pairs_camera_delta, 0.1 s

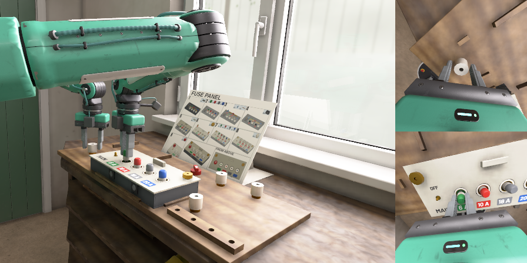R -216 63 918, -8 98 20, 69 20 -69, 19. L -388 52 1113, -8 98 21, 100 8 1, 45. Base. Camera 1145, 8 -97 -21

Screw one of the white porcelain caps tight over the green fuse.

R: position x=-1 y=+6 z=+1 rotation rx=+0.1 ry=+0.0 rz=+0.0 grip=-19 | L: position x=+0 y=+1 z=+1 rotation rx=-0.1 ry=+0.0 rz=+0.0 grip=-35 | base forward=+0 left=+0 turn_left=+0.0
